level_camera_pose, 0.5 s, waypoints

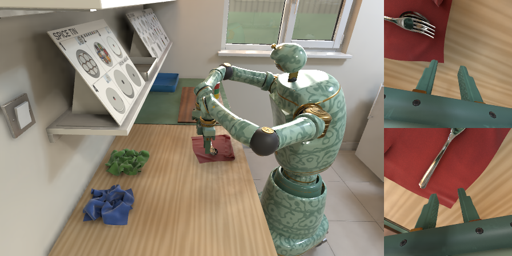R 59 602 1107, -1 100 0, -61 0 -80, 34. L 76 588 914, 0 100 1, 9 1 -100, 36. Base. Camera 676, 1 47 88, 100 -2 0
R515650527499600500439500420034 L519647479500600501509501400036 B500500500

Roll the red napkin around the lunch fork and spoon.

R506654532500600499497499400034 L512655487500600501521501402036
